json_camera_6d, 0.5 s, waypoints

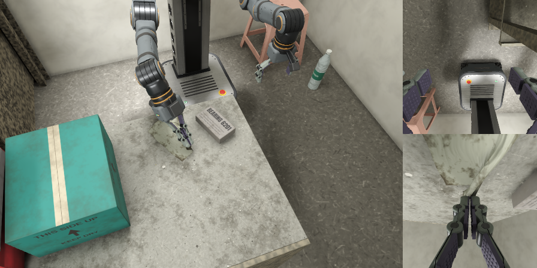R -44 20 891, 41 80 45, 72 -58 38, 1. L 256 -202 1043, -1 54 84, -95 27 -18, 106. Camera 1590, 1 -55 -84
{"right": {"position": [-0.044, 0.020, 0.891], "rotation": [-0.562, -0.165, 0.810, 0.719, -0.582, 0.381], "gripper": 0.001}, "left": {"position": [0.256, -0.202, 1.043], "rotation": [0.322, 0.796, -0.513, -0.947, 0.267, -0.179], "gripper": 0.106}}

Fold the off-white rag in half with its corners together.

{"right": {"position": [-0.049, 0.025, 0.889], "rotation": [-0.564, -0.169, 0.809, 0.719, -0.582, 0.380], "gripper": 0.000}, "left": {"position": [0.256, -0.202, 1.043], "rotation": [0.322, 0.796, -0.513, -0.947, 0.268, -0.179], "gripper": 0.106}}
